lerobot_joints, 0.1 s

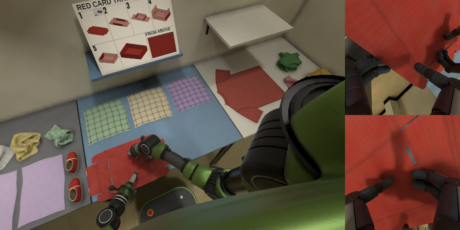R joints -31 -5 85 27 -47 137, 404 23 3, 1 2 -100, -47 -88 -2, 34, tips 0 -26 129, 12 26 130, -12 25 130. L joints -7 -39 101 89 -32 76, 280 99 18, 33 -30 -89, 65 -61 45, 44, tips 0 31 129, 12 -30 130, -12 -30 131. Torso joints 750. Base. Camera 88 -28 940, 46 -21 -86, -41 -91 0
{"right_j1.pos": -31.5, "right_j2.pos": -4.5, "right_j3.pos": 85.4, "right_j4.pos": 26.9, "right_j5.pos": -47.0, "right_j6.pos": 137.1, "right_grip.pos": 27, "right_thumb_x.pos": 0.0, "right_thumb_y.pos": -25.9, "right_thumb_z.pos": 129.1, "right_index_x.pos": 11.5, "right_index_y.pos": 25.7, "right_index_z.pos": 130.5, "right_middle_x.pos": -11.5, "right_middle_y.pos": 25.1, "right_middle_z.pos": 130.4, "left_j1.pos": -7.4, "left_j2.pos": -38.6, "left_j3.pos": 101.4, "left_j4.pos": 88.8, "left_j5.pos": -32.2, "left_j6.pos": 75.6, "left_grip.pos": 35, "left_thumb_x.pos": 0.0, "left_thumb_y.pos": 31.2, "left_thumb_z.pos": 129.3, "left_index_x.pos": 11.5, "left_index_y.pos": -29.9, "left_index_z.pos": 130.4, "left_middle_x.pos": -11.5, "left_middle_y.pos": -30.5, "left_middle_z.pos": 130.8, "t1.pos": 749.9, "forward.pos": 0.0, "left.pos": 0.0, "turn_left.pos": 0.0}

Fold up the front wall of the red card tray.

{"right_j1.pos": -31.7, "right_j2.pos": -3.7, "right_j3.pos": 82.4, "right_j4.pos": 26.6, "right_j5.pos": -46.1, "right_j6.pos": 137.1, "right_grip.pos": 37, "right_thumb_x.pos": 0.0, "right_thumb_y.pos": -37.8, "right_thumb_z.pos": 135.0, "right_index_x.pos": 11.5, "right_index_y.pos": 24.2, "right_index_z.pos": 131.5, "right_middle_x.pos": -11.5, "right_middle_y.pos": 26.5, "right_middle_z.pos": 131.7, "left_j1.pos": -7.8, "left_j2.pos": -38.8, "left_j3.pos": 102.3, "left_j4.pos": 87.0, "left_j5.pos": -31.7, "left_j6.pos": 77.6, "left_grip.pos": 23, "left_thumb_x.pos": 0.0, "left_thumb_y.pos": 31.4, "left_thumb_z.pos": 129.4, "left_index_x.pos": 11.5, "left_index_y.pos": -21.7, "left_index_z.pos": 126.1, "left_middle_x.pos": -11.5, "left_middle_y.pos": -30.9, "left_middle_z.pos": 131.3, "t1.pos": 749.0, "forward.pos": -0.1, "left.pos": 0.2, "turn_left.pos": 0.0}
